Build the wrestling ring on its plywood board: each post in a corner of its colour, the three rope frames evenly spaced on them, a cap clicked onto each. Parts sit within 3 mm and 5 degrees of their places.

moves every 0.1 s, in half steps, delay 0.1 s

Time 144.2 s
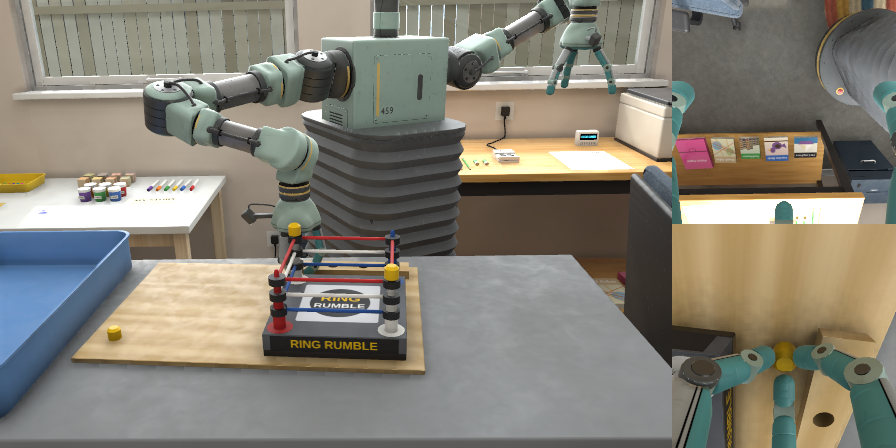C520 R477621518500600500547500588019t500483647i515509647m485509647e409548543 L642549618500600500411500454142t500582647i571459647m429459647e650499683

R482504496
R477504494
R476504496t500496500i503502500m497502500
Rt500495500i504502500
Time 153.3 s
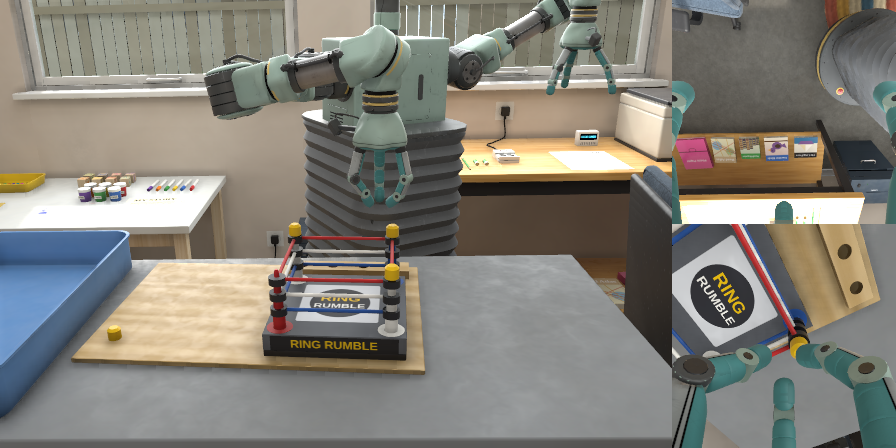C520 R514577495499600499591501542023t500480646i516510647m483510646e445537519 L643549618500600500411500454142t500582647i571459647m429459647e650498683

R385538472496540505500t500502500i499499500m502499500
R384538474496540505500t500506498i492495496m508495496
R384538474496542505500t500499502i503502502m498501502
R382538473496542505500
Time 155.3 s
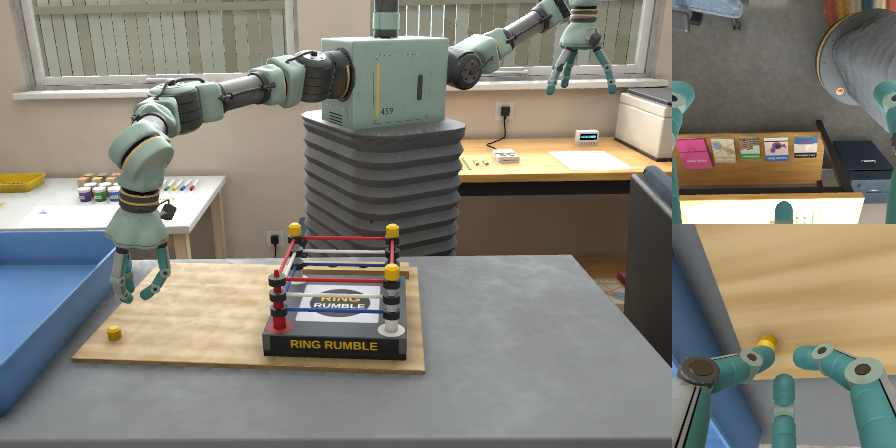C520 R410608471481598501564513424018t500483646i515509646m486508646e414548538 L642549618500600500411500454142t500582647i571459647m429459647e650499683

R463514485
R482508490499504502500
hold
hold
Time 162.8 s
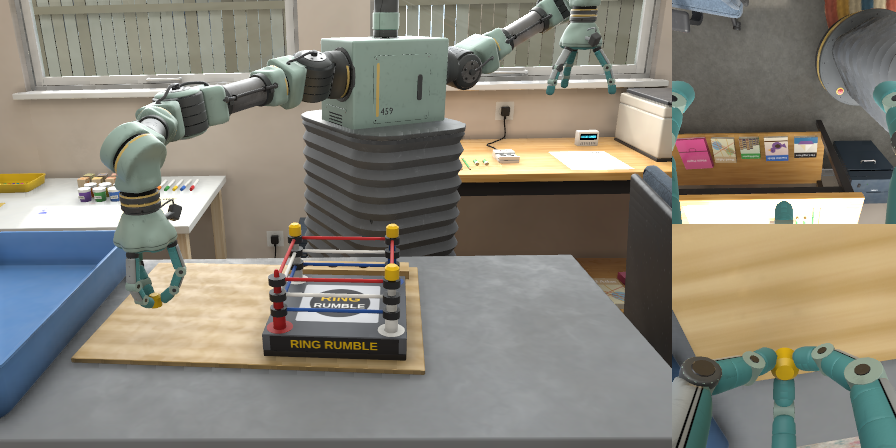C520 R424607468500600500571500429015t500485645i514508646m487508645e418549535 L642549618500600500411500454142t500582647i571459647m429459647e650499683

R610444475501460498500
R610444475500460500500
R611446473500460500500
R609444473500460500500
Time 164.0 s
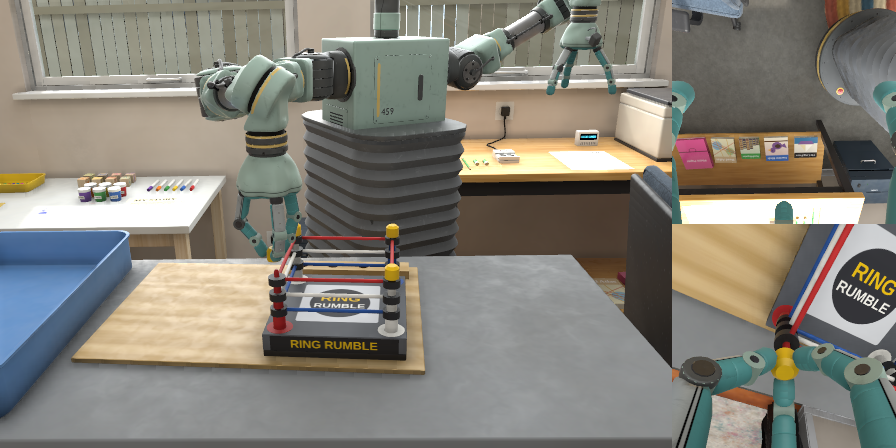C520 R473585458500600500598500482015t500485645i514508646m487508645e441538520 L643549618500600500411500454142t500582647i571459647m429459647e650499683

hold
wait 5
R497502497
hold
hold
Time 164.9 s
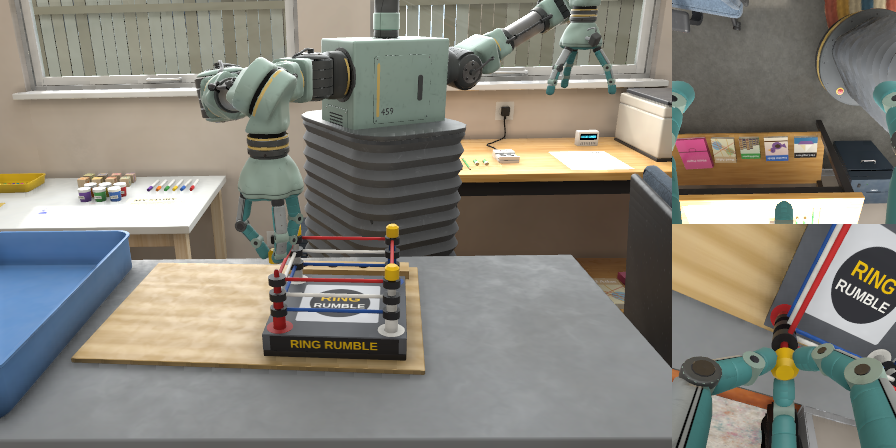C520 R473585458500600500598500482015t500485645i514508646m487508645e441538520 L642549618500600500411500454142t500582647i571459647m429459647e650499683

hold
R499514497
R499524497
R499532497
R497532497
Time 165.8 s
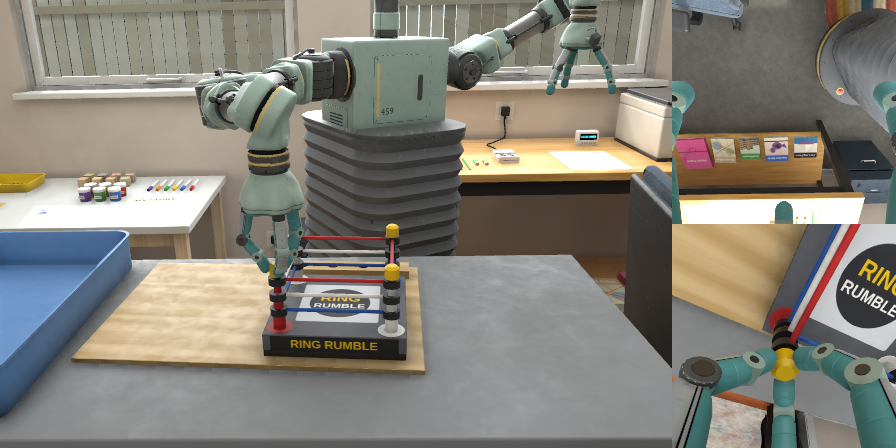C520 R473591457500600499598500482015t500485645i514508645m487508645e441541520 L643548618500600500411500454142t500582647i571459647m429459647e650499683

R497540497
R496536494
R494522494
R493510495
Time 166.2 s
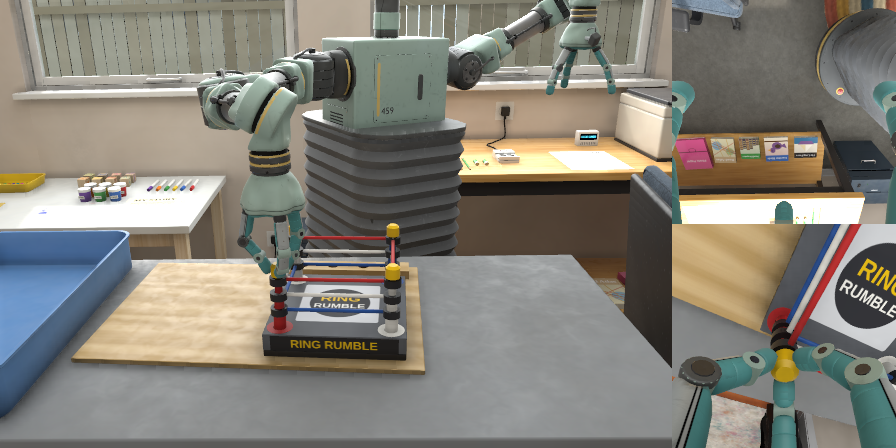C520 R473592458501600499598499482015t500486645i514508645m487508645e441542520 L643549619499600500411499454142t500582647i571459647m429459647e650498683

R495498496
R496488499
R496486499
hold
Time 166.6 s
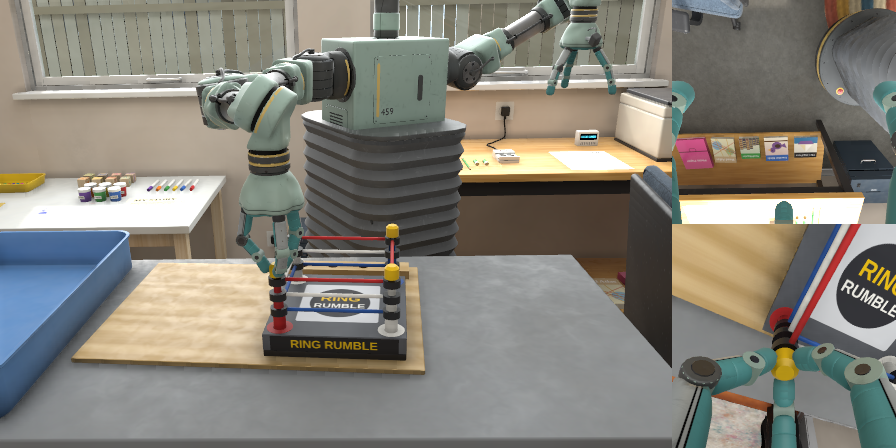C520 R473591457500600500598500482015t500485645i514508645m487508645e442541520 L642549617500600500411500454142t500582647i571459647m429459647e650498683

hold
hold
R499502497
hold
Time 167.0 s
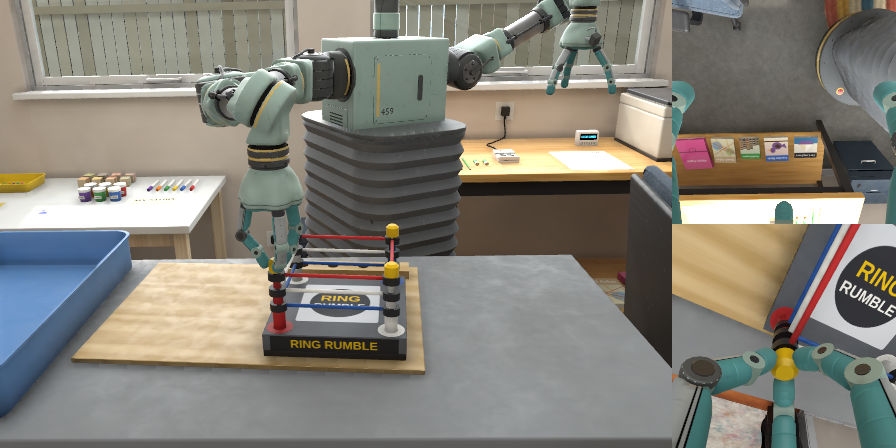C520 R473589458500600500598500482015t500485645i514508645m487507645e441540520 L643549618500600500411500454142t500582647i571459647m429459647e650499683

R499510497
R499514497t500521488i474484481m526485481
R499514497t500507496i490494495m510494495
Rt500499500i501500500m499500500
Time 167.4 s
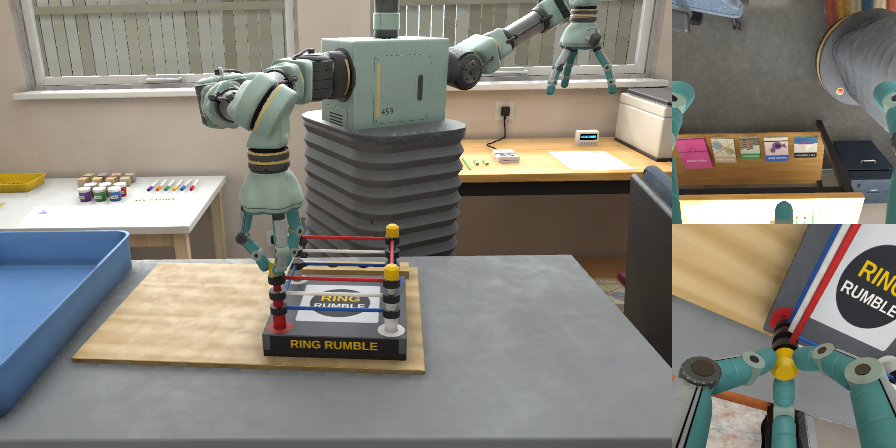C520 R473591457500600500598500482015t500485645i514508645m487508645e441541520 L642548618500600500411500454142t500582647i571459647m429459647e650499683

Rt500498500i501501500m498501500
Rt500497500i502502500m498502500
hold
Ri502501500
Ri501500500
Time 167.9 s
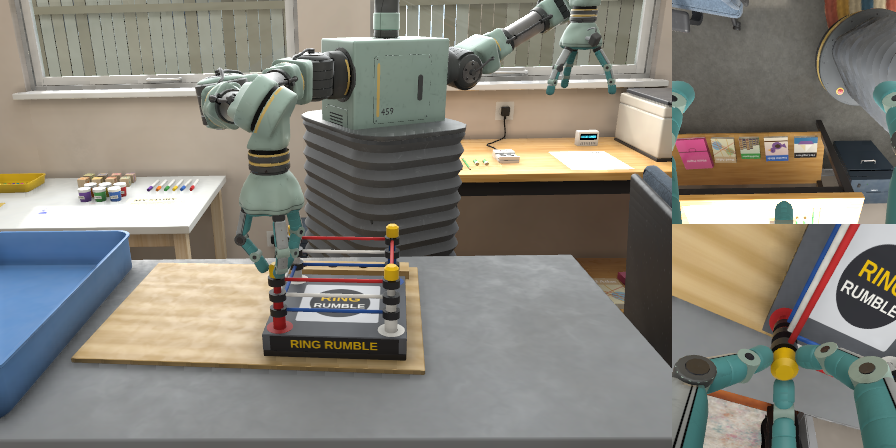C520 R473591457500600500598500482022t500481646i517510646m484509646e441541520 L642549618500600500411500454142t500582647i571459647m429459647e650499683

R498500499t500497500i503501500m497501500
R498480499t500496500m496502500
R497456501t500495501i504502501m495503501
R497428514t500488501i510506501m489507501
R499412532t500485501i514508501m486508501
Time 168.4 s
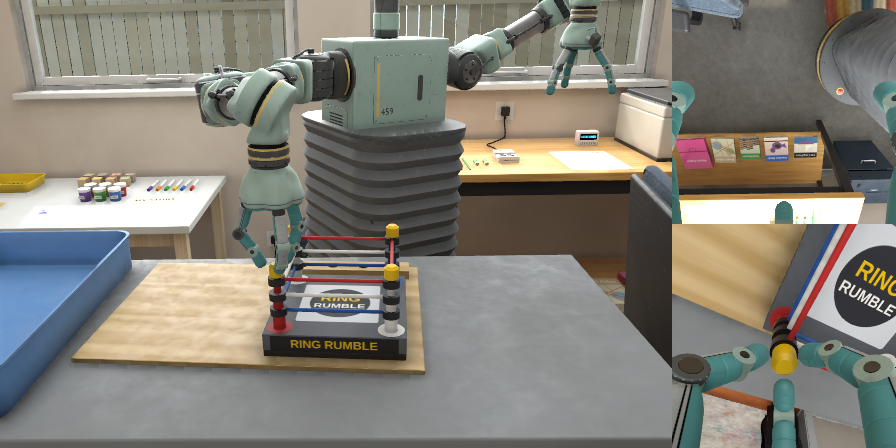C520 R473588458500600500598500482029t500477646i519511646m481511646e441539520 L642549618500600500411500454142t500582647i571459647m429459647e650499683

R500408559t500487500i512507500
R500416583
R502428592
R501438587
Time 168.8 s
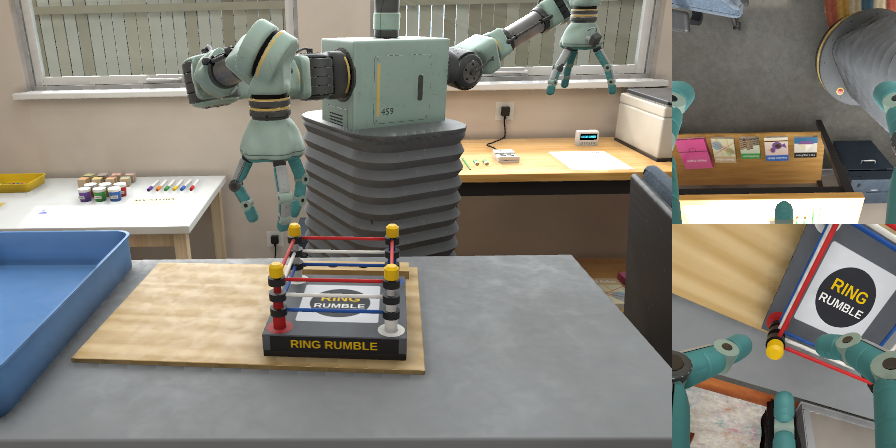C520 R474571467500600499598500482059t500462647i532519647m468519647e433532524 L643549618500600500411500454142t500582647i571459647m429459647e650499683

R501452568
R502468549e495466509
R501484528
hold
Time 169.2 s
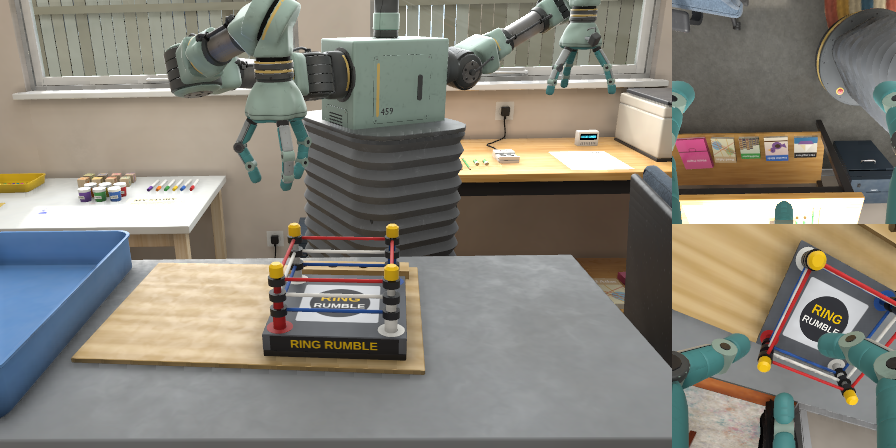C520 R474561481500600499598500482061t500462646i533519647m467519647e426528529 L642548618500600500411500454142t500582647i571459647m429459647e650499683

hold
hold
hold
hold
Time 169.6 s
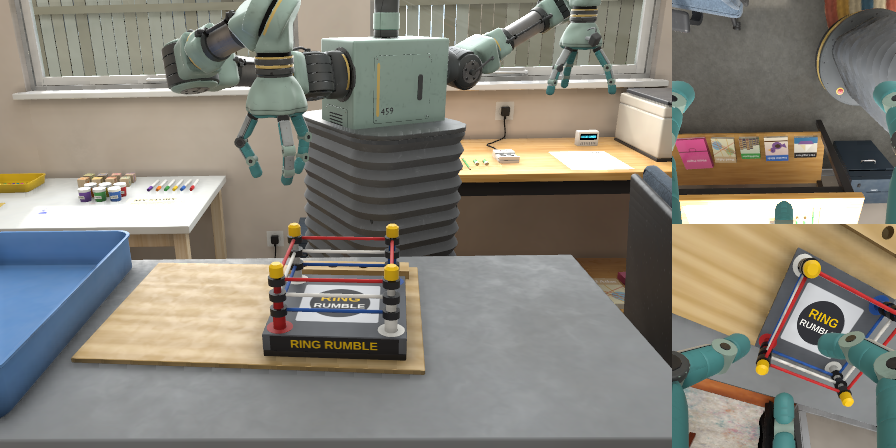C520 R474560482500600500598500482061t500462646i533519647m467519647e425527530 L642549618500600500411500454142t500582647i571459647m429459647e650499683

hold
hold
hold
hold
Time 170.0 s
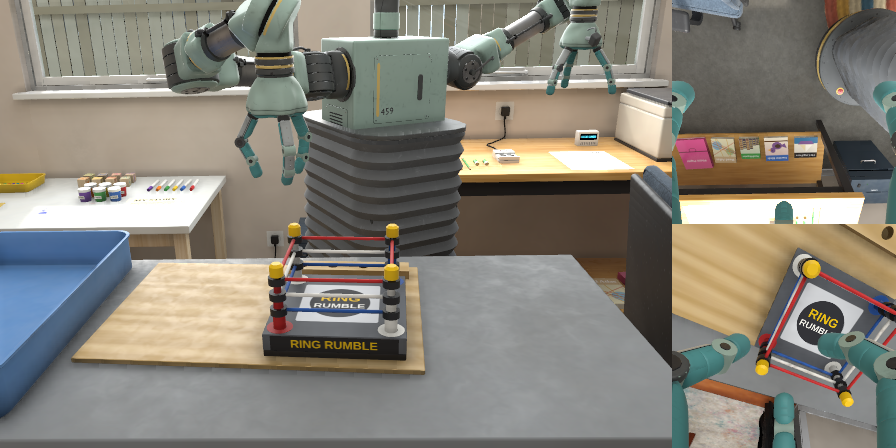C520 R474560482500600500598500482061t500462646i533519647m467519647e425527530 L642549618500600500411500454142t500582647i571459647m429459647e650499683

hold
hold
hold
hold
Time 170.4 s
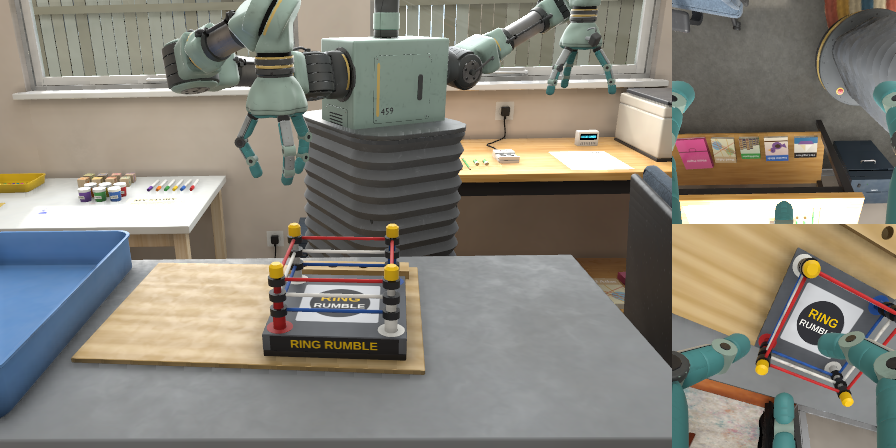C520 R474560482500600500598500482061t500462646i533519647m467519647e425527530 L642549618500600500411500454142t500582647i571459647m429459647e650499683

done
